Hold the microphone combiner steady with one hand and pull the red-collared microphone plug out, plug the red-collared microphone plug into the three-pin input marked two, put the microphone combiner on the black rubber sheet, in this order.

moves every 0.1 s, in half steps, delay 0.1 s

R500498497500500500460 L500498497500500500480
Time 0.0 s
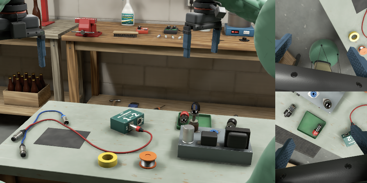C521 R552570516500600500418500443110e666570515 L428566458500600500582500558110e390565350

R493498499501510498460e487488502 L509502508502504501500e504496514
R483496501501524496460e484462500 L520512523502508501500e507482519
R476496503500534494460e480444499 L528516532503512503500e512474526
R473498503498536493460e480442496 L529516536504514501500e510472525
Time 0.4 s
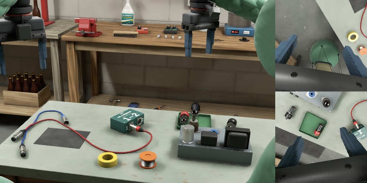C521 R549570517503600500410502456053e665562515 L432569462499600501585501553090e391561352

R475500502498538493476e478442494 L529518536504514501500e512470526
R476502503500538494500e480440493 L529518536504514501500e515470526
R477502502500536494500e477444493 L529518536504514501500e513482530
R477502502498536496500e470460498 L529518536504514501500e511498539
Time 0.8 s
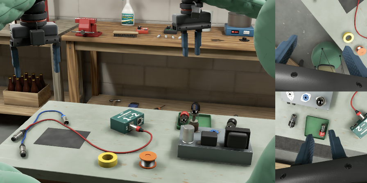C521 R544571518508600497402507482029e662549513 L438573471498600503590500544090e394554356

R476504503497538495500e466482505 L529518536504514501500
R476508503497536495500e462494510 L528520535504514501500
R476508500497536495500 L528520535504516501500
R477508499497538495500 L529518536506516502500
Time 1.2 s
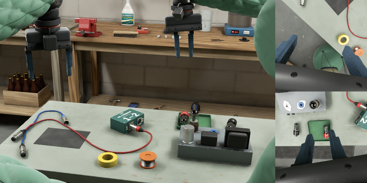C521 R539573520510599492401511510029e656545513 L444578479498600506594500533090e396555364

R477510499495538496500 L531520535506514502500
R476510500495536496500 L531520535504514501500
R479512500495536496500 L529520533504516501500
R477512499495536496500e473500506 L526520534506516500500
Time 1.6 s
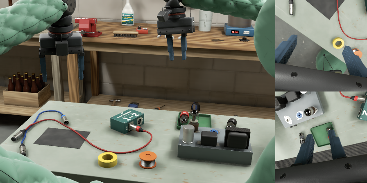C521 R534576520510598485408515536029e652545514 L451583487497600510597501522090e399558372

R477514499494536498500e473500506 L528522535506516500500
R477514499494536498500e478506507 L528522532504516501500
R479516500494536498500e478508507 L528522532504516501500
R479518500496536499500 L528522535506516500500e515516537
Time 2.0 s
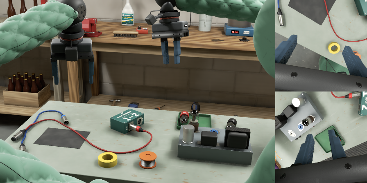C521 R530580521508597479420519557029e650545515 L456588494498599512599500512090e401560377

R479518500496536499500 L528522535506518500500
R480518499493538499500 L529522533507518501500
R480522499493538499500 L528524532506516500500
R479522500494536500500 L526522531506516500500
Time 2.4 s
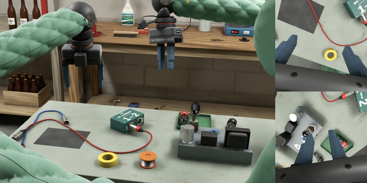C521 R525585522502596472442524578029e648547516 L463594504500599517600500497090e404564385

R479522500494536500500 L526522531506518500500
R480524499493536502500 L526522531506518500500
R480526499495536503500 L525524529506518500500e515544534
R479526500495538503500e492528509 L526524528506518500500
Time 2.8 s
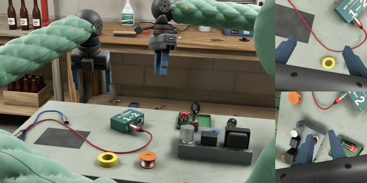C521 R521591522494595468461527588029e648549516 L468599510503598520599500486090e406567389

R479526500495538503500e492530509 L523524528506516500500
R480530501495538503500e498522506 L523524528507516498500
R483530501495536503500 L524524524505518497500
R482530500495536503500 L521522524504518498500
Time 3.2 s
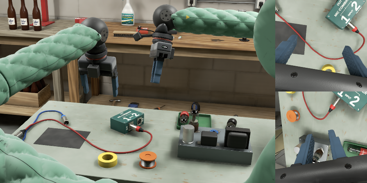C521 R516598523482593468490531595029e651553517 L474606517507597523596500471090e409574396

R482532500495536503500 L521522524504518498500
R482534503495538506500 L521524524507518498500
R482536503495538506500 L520524523507518498500
R483536501496538505500 L518524521504516498500
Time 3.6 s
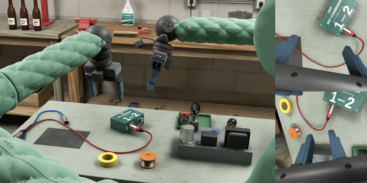C521 R513605524471591470513535593029e653556517 L478611522511596525592500460090e411578399

R483534501498536506500e500514503 L520522520504516498500
R485536502498536506500e504510501 L520522520505518497500
R486538501498536506500 L518522519505518497500
R486540504498538506500 L515524516504518498500
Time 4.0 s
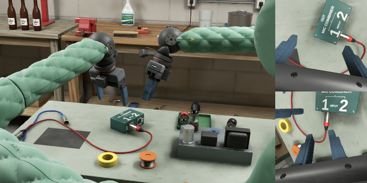C521 R509615525459589478539538584029e656559517 L483617528517595526585500447090e415584403

R488540505496538507500 L515522516504516498500
R486542504498536509500 L518522516505516497500e517526520
R490530502500526506500 L512516511503512497500e512516513
R494512498 L503506503501506498500e509510511
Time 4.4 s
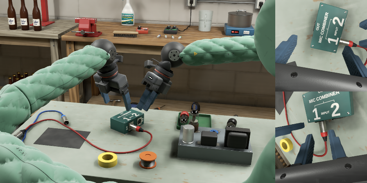C521 R506624526451586487555542572029e658561517 L486622532521594527579500438090e416587405

Le508510509
R500494497500500500500
hold
hold
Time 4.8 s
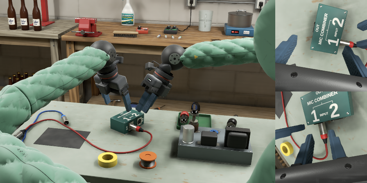C521 R506624526450586488557542570029e658562517 L486622532522594526578500437090e417588406

L500496497
R500496494 L500494494
hold
hold
hold
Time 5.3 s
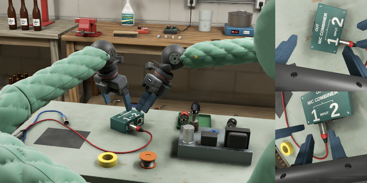C521 R506624526450586488557542570029e658562517 L486622531522594526578500437090e416587406

R504530477e490508505 L523514507
R507560461 L543534514
R498558469 L538542514
R486542483 L519542511
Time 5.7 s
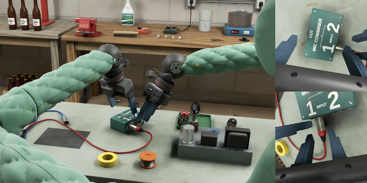C521 R507634521450586488557542570029e658564517 L493628534521594526578500437090e420590409

R479532490501500498500 L508536507
R481526491 L506530505
R490512494500500500500 L505516504
R497504497 L504506501
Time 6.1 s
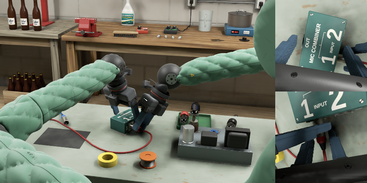C521 R503640520451586488557542570029e654565519 L494636536522594526578500437090e421594411

R500500497
hold
hold
hold
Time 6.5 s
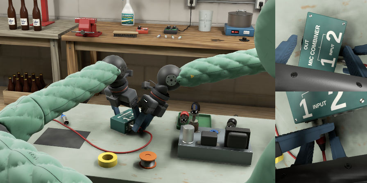C521 R503640520451586488557542570029e654566519 L494636536522594526578500437090e422595411

R500496497500500500471 L500496497500500500460
L500496497500500500460
L500496497500500500460
L500496497500500500460
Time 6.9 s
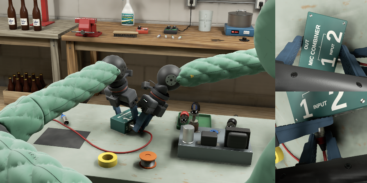C521 R503640520451586488557542570018e654566519 L494636536522594526578500437070e422595411

R500498497 L500498497500500500490
L500498497500500500490
L500498497500500500490
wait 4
R502498494
R507498492
R509498489
R511496488 L498496499500502500500
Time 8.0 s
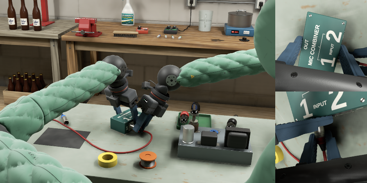C521 R503640520450586489557542571018e654566518 L495636536522594527578500437070e421595411

R512496486
R515498486
R515498486 L494498500
R512498489 L494498500502500501500
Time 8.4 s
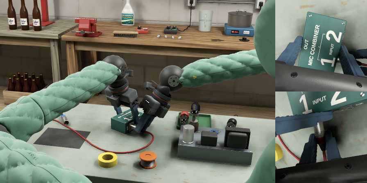C521 R505640518450586489557542571018e656566518 L495636536522594526577499437070e422595411

R509496489
R508496488
hold
L500496497
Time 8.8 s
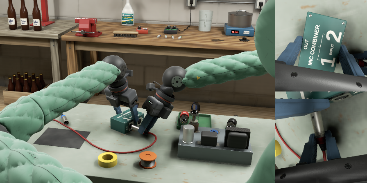C521 R507640516451586488557542570018e658566517 L494636536522594526577500437070e422595411

hold
hold
R510496506
R520496520e510502498
R528496532e517504496
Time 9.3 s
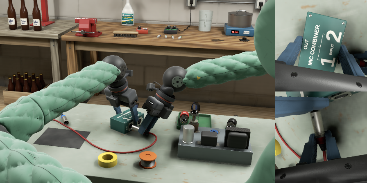C521 R509641518451586488557542570018e660566517 L494636536522594526578500437070e422595411

R529496536e515516498
R522496533e508514499
R510496525e495512503
R501496511e488510505
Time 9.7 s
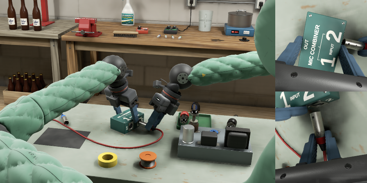C521 R514640525451586488557542570018e664567516 L494636536521594527577500437070e421594411

hold
hold
R500496497
hold
R496496502
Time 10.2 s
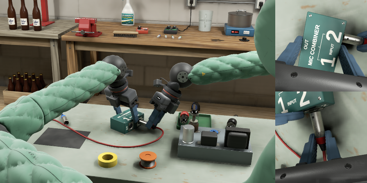C521 R514640526451586488557542570018e664568516 L494636536521594527577500437070e421594411

R489496506
R485498508
R485498508
R490496505
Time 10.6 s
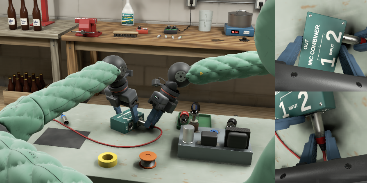C521 R512640528451586488557542571018e662568517 L494636536521594527578500437070e421594411

hold
hold
R490496505
R485496511 L501498496500504500500
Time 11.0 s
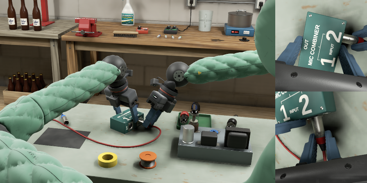C521 R511640528451586488557542570018e661568517 L494636536521594527578500437070e421594411

R482496511
R484496512
R488496508
L509498492
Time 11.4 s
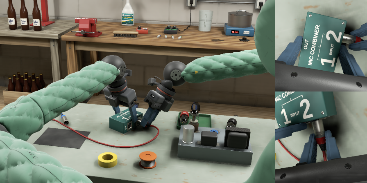C521 R509640530452587487557542571018e659568518 L493636537521594528578501437070e421594411

hold
hold
R500496500 L511498491497504497500
R505496494 L511498491497502497500
R508496494
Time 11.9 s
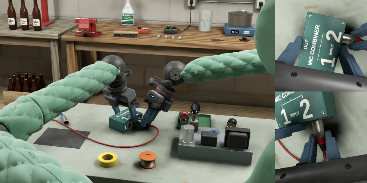C521 R509640530452587487557542571018e659568517 L493636537521594528578501437070e421594411

R505496494 L505498494498500499500
R504496495
hold
hold
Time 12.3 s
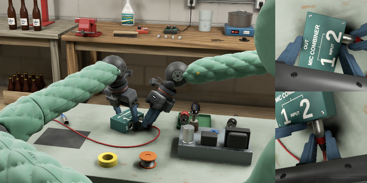C521 R510640529451586488557542570018e660568517 L494636536522594527578500437070e421595411

R500496497500500500514
R500494497500500500512
R501492498
R508484499
R526456504e517490493
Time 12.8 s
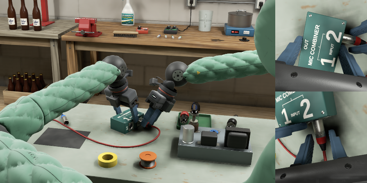C521 R511640529451586488557542570030e661568517 L494636536522594527578500437070e421595411

R542434507e533482486
R531450504e521492491
Re499506502
hold
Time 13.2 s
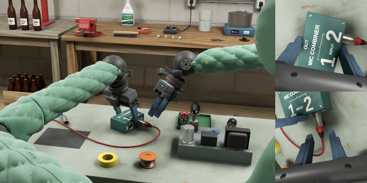C521 R517630531451586488557542571030e667565514 L494636536521594527578500437070e421595411

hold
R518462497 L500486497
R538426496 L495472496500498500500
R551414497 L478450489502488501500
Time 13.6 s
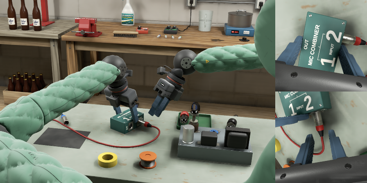C521 R518628531451586488557542570030e669565513 L494636536522594526578500437070e421595411

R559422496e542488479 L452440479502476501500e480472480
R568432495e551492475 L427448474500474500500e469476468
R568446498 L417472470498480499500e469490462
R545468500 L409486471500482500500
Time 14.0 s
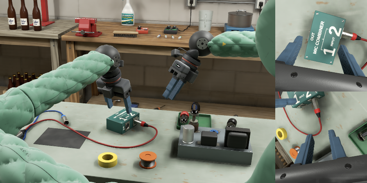C521 R531611530451586488557542571030e681562507 L485625533517594530586501449071e416589405

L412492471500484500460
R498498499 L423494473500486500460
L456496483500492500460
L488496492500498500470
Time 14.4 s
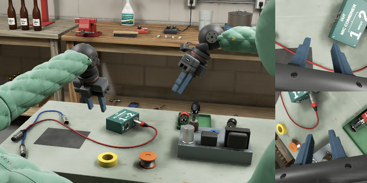C521 R537608531451586488557542570030e686563505 L465624527514594532592500460020e408588394

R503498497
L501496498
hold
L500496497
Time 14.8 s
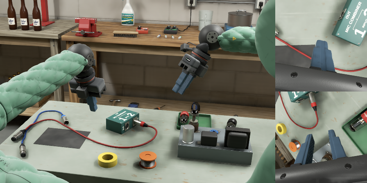C521 R537608531451586488557542570030e687563505 L465624527514594531592500460000e408588394

L503496497500500500540
L522496506496502502540
L543498514492506503540
L555500519490508505540
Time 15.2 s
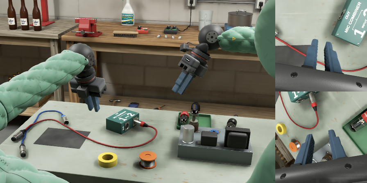C521 R537608531451586488557542570030e687563505 L468623528513595529591500459036e411587398

L555500519489508506540
L551502518489508506526
L549504516486508507500e551490560
L549508514485510508500e558486564
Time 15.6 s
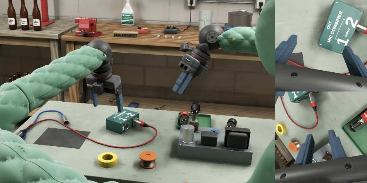C521 R537608531451586488557542570030e686563505 L480625533510597520589500454090e420585410

L546510514482512511500
L537522509478514513500
L521528503481514513500
L511534499488510508500
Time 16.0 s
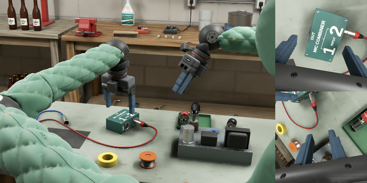C521 R537608531451586488557542570030e686563505 L489629535503600505584500446090e430582420

L503532497
L498530496
R498496496 L498526496
L500518497
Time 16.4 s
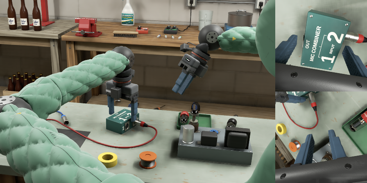C521 R537608531451586488557542570030e686563505 L489636535501600501582500443090e432586421

L500510497
L500504497
hold
R500496497
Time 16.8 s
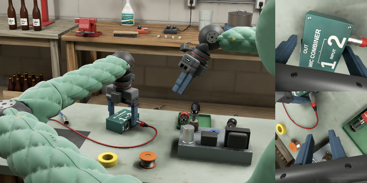C521 R537608531451586488557542570030e686563505 L490639536501600502582500443090e432587421

hold
L500496497500500500460
L500496497500500500460
L500496497500500500460
L500496497500500500460
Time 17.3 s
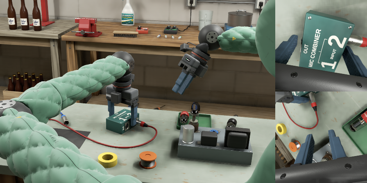C521 R537608531451586488557542570030e686563505 L490639535501600501582500443070e431587421

L498496499500500500490
L498496499500500500490
L500496497500500500490
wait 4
Re489504506 L500484497e512494511
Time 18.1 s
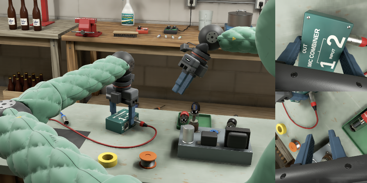C521 R537608531451586488557542570030e686563505 L489639535501600501582500443070e431587421

L495470496500498500500
L477452490500488500500
L453440481500480500500
L436450473500480500500
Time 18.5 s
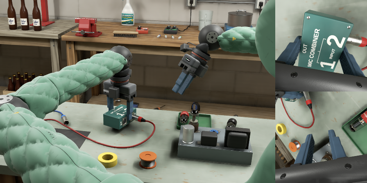C521 R537608531451586488557542570030e686563505 L484631534501600501587500450070e428582418

R498496496 L426468470500482500500e469492468
L420480470500484500500e469496468
L417484470500484500500e468502464
L418490469500486500500e469506465
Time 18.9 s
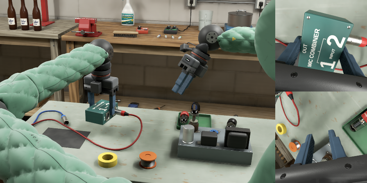C521 R537608531451586488557542570030e686563505 L468627528500600502592500461070e420580409

L417494467500488500500e472506468
Re489506506 L421498469500488500500e474510469
L418500469500486500500e475514468
L417502467500486500500e475510465
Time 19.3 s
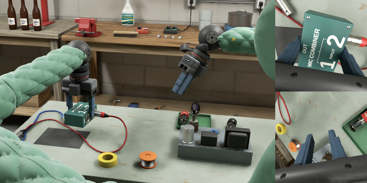C521 R537608531451586488557542570030e686564505 L452627522500600501595500469070e414581402

R501500496 L421510469500488500500e480512472
L420510470500486500500
L426512470500486500500
L456510480500492500500
